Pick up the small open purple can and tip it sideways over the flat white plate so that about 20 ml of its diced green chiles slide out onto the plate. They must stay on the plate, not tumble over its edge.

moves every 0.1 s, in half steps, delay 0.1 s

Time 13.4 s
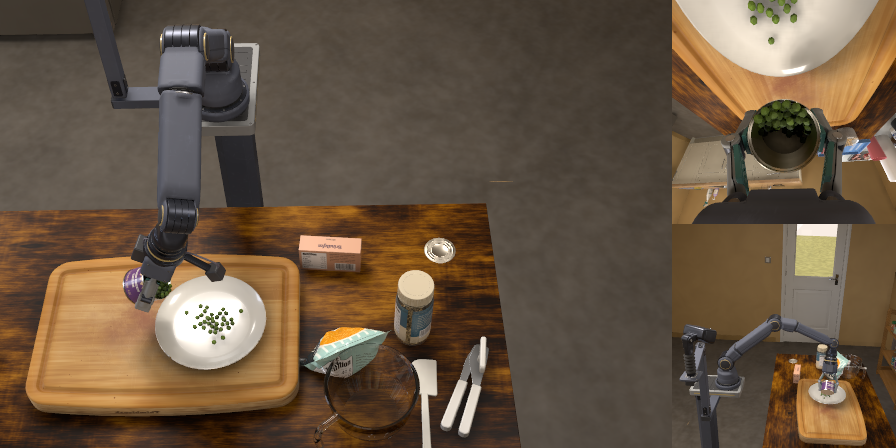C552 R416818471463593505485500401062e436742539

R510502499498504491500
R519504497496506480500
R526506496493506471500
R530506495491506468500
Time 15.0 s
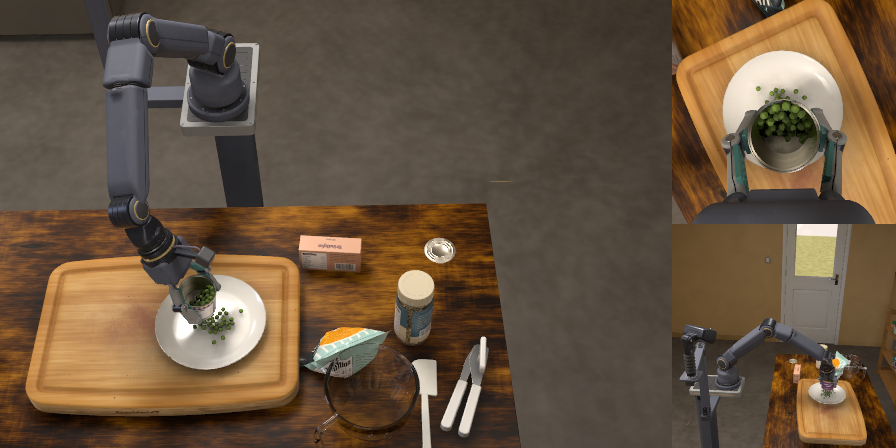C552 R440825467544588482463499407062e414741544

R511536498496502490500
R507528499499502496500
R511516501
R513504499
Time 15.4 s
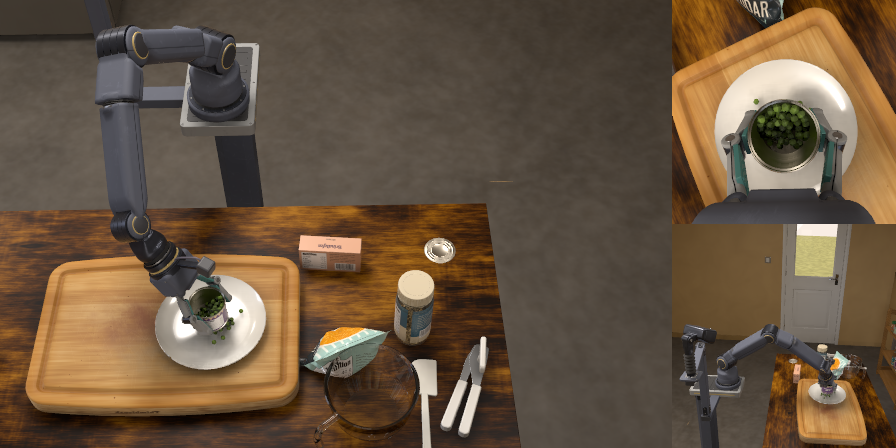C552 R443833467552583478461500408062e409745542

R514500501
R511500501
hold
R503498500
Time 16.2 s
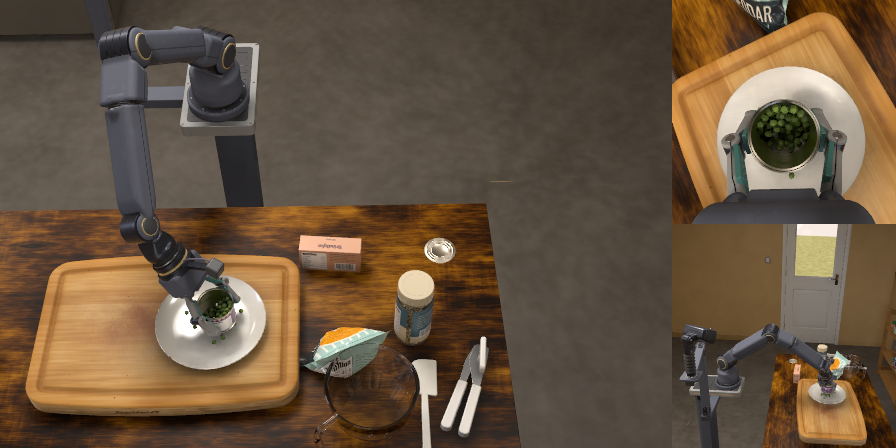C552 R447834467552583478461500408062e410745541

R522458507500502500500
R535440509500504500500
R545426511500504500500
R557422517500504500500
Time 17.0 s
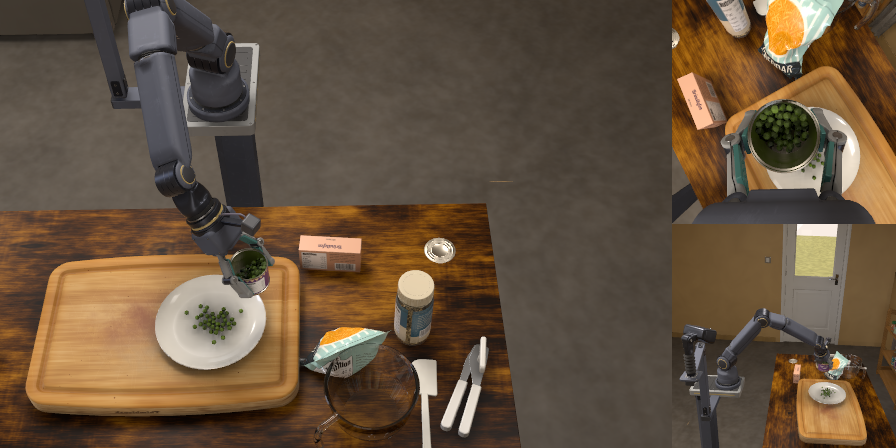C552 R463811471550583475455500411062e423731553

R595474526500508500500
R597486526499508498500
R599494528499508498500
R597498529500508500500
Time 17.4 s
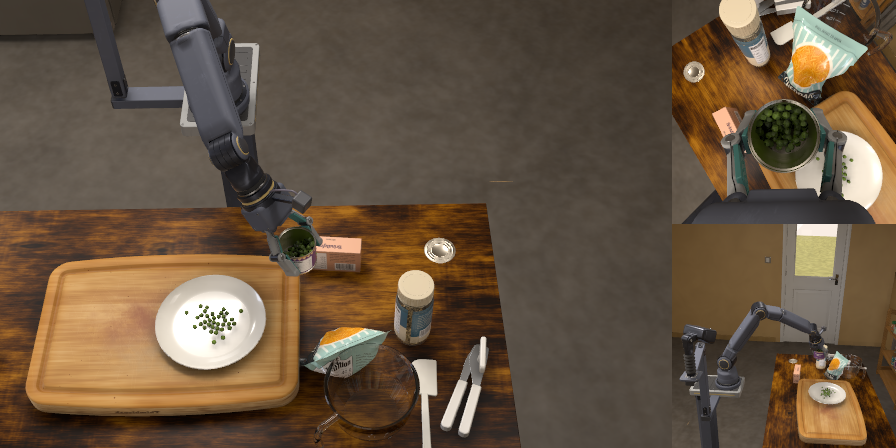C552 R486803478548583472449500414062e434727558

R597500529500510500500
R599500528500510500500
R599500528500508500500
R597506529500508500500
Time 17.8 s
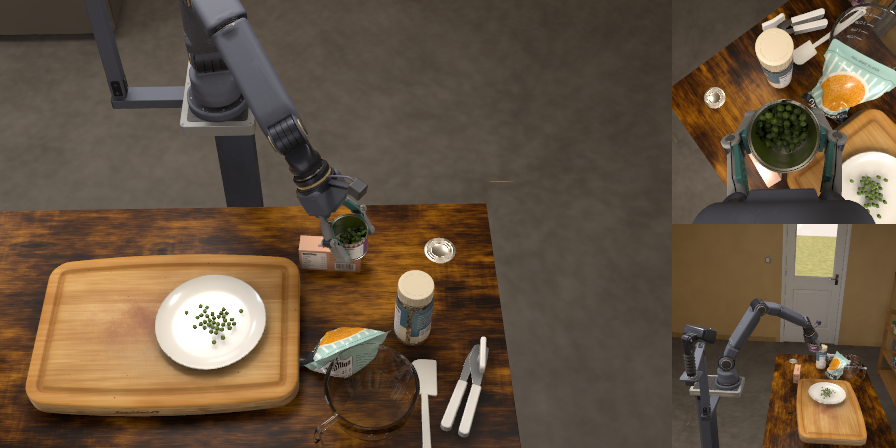C552 R508803484546583468443500418062e445726560

R596514528499510498500
R593524527499510498500
R588538524500510500500
R574560520500510500500
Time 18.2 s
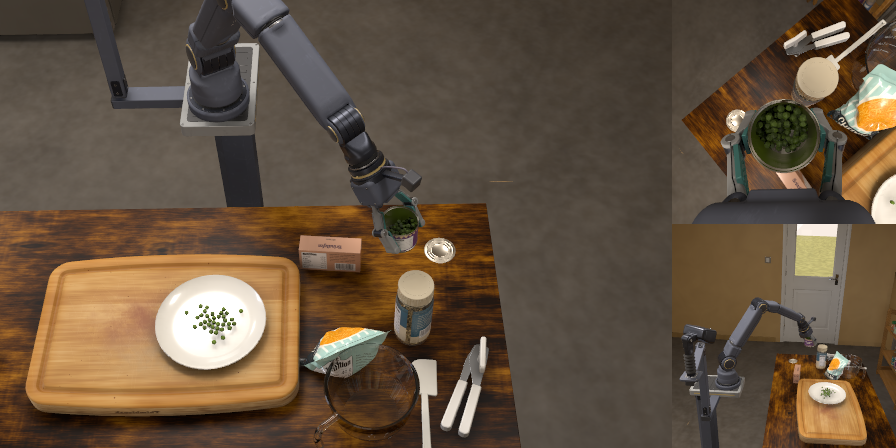C552 R530806490543583465437500422062e459729561

R557578517500508497500
R535590512500506497500
R515598505500506500500
R504598502
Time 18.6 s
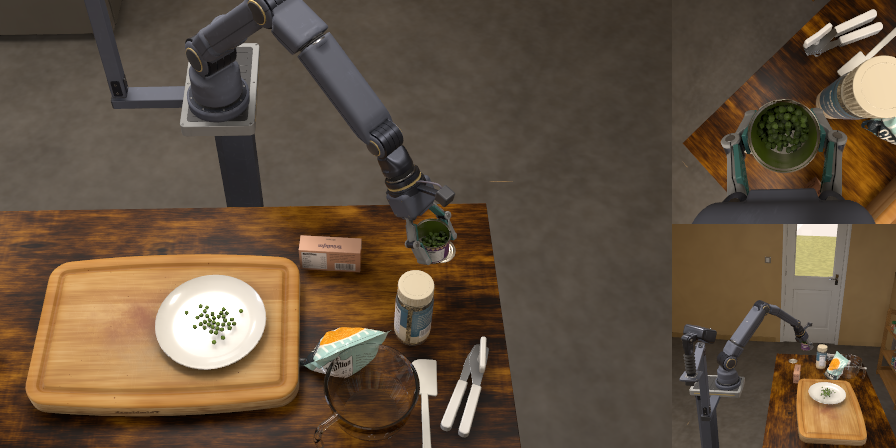C552 R543823493542583462433500426062e473737559

R501592502500504500500
R501574502
R501554502500502500500
R500536500
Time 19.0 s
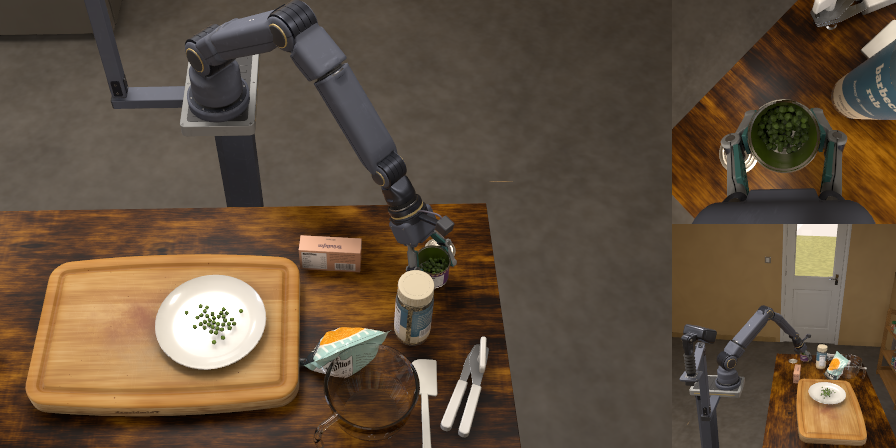C552 R544843494540583461431500428062e481746555

R499524498
R499510498
hold
R500500500
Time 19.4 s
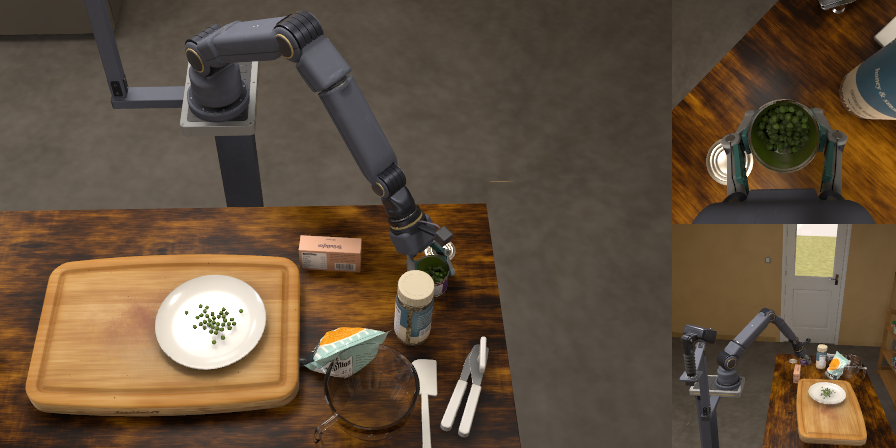C552 R544848493540583461430500428062e483749553

hold
hold
R500500500500500500518
hold
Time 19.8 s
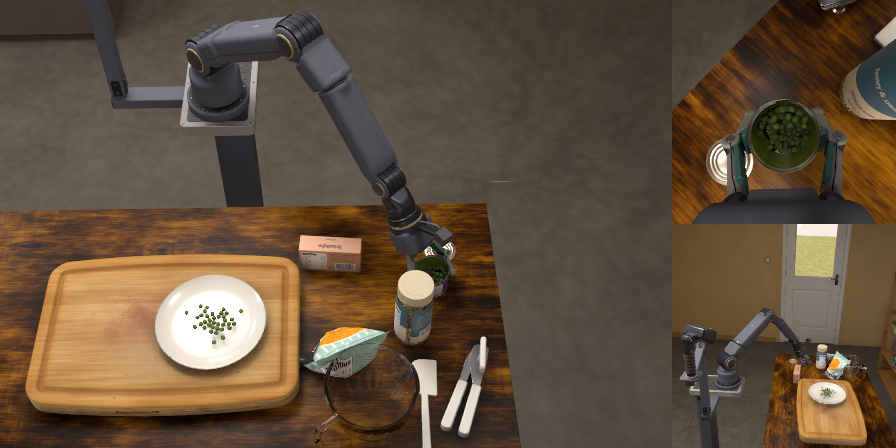C552 R544848493540583461430500428062e483749553

hold
hold
hold
hold
hold
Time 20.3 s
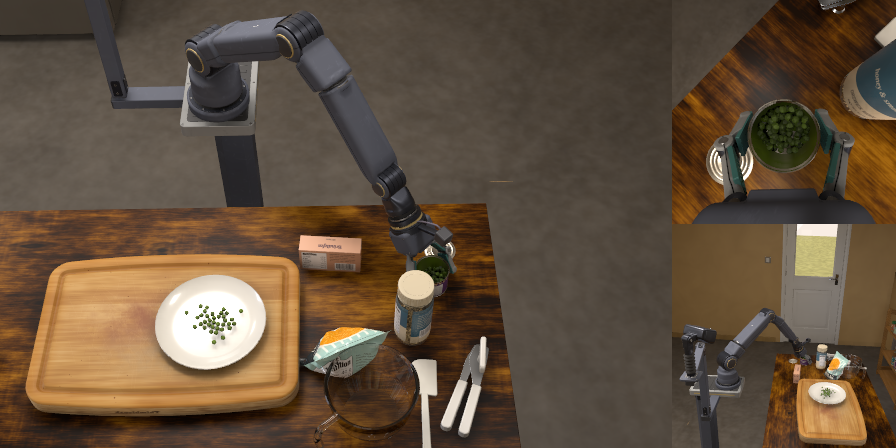C552 R544848493540583461430500428075e483749553

hold
R500500500500500500504
R494486505
R485466513
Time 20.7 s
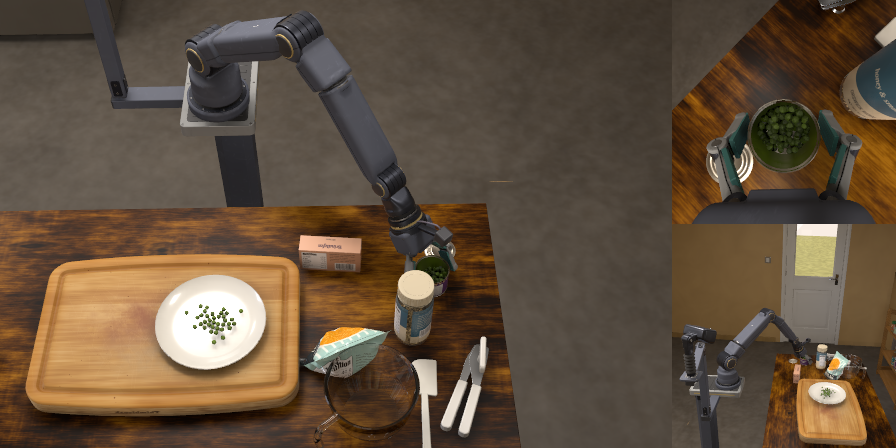C552 R544848494540583461430500428080e483749553

R479446521
R474432525
R473424527
R476422524
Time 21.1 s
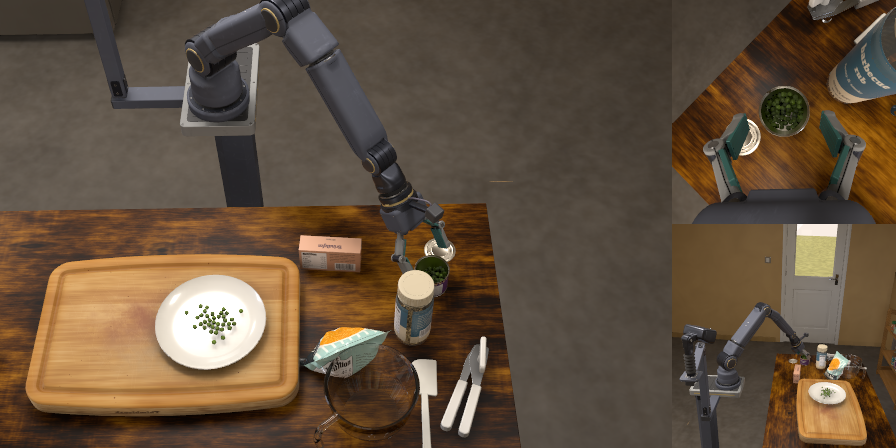C552 R539835499540583461430500428084e477740559

R480430520
R483442514
R489464509
R495486504
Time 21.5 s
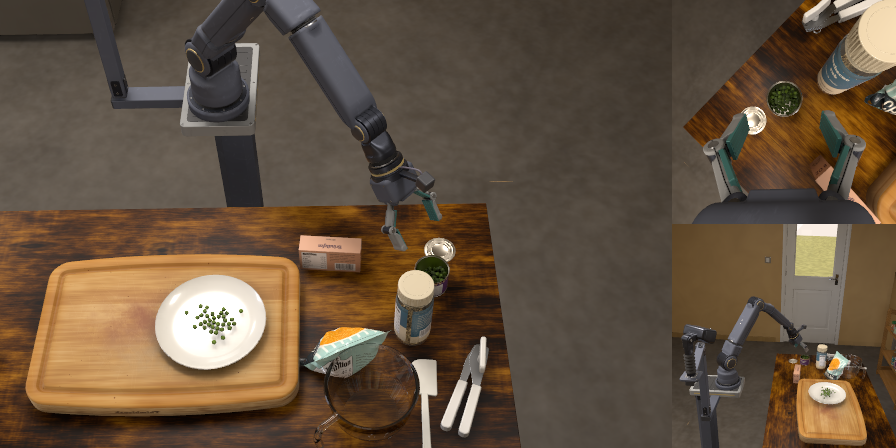C552 R535822502540583461430500428084e469730567

hold
hold
hold
hold
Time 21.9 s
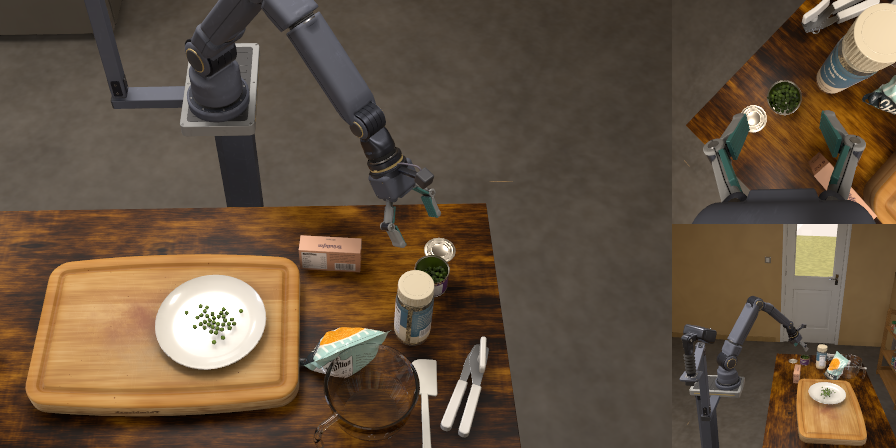C552 R534820503540583461430500428084e468729568

hold
hold
hold
hold
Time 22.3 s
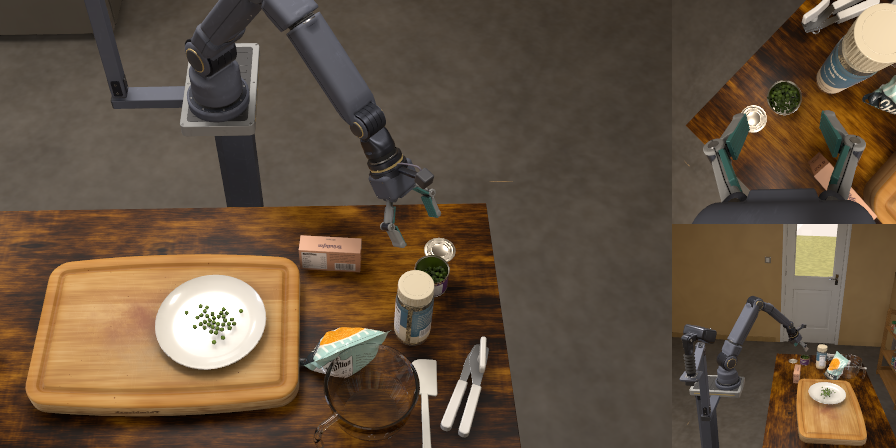C552 R534820503540583461430500428084e468729568

hold
hold
hold
hold
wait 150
done
